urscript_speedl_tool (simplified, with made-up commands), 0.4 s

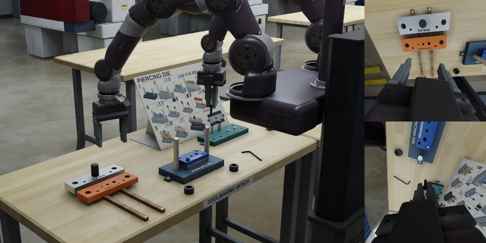R 103 527 1704, 0 100 1, -95 0 31, 12. L -219 550 1407, -1 100 0, 87 1 50, 70. Base. Camera 736, 0 33 94, 100 0 0

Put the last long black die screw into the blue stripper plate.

right: speedl(in_tool([0.130, 0.001, -0.023, 0.01, 0.01, -1.37]), a=5)
right: rq_move(254)
left: speedl(in_tool([0.000, -0.001, 0.000, 0.00, 0.00, 0.00]), a=5)
left: rq_move(65)
set_base([0.000, 0.000, 0.000])
